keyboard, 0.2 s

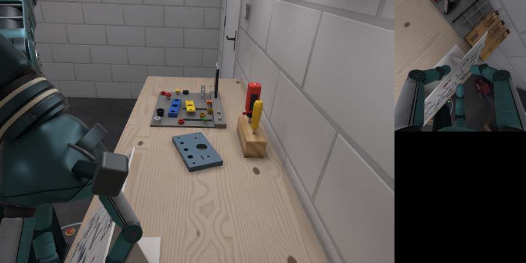R -108 253 134, 10 90 -43, -94 -6 -32, 46, tips 0 -31 152, 27 16 152, -27 15 152. Base. Camera 547, 2 51 86, 100 -4 0

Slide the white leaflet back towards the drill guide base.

> a1 f10
